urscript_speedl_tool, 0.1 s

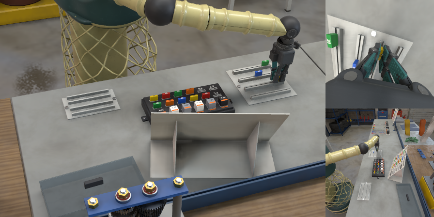R 488 1295 1681, 0 100 1, 32 0 -95, 8. Base. Camera 1336, 2 66 75, 100 -2 0

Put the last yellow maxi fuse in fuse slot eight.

speedl(in_tool([0.000, 0.001, -0.059, 0.00, 0.00, 0.00]), a=5)
rq_move(254)
set_base([0.000, 0.000, 0.00])
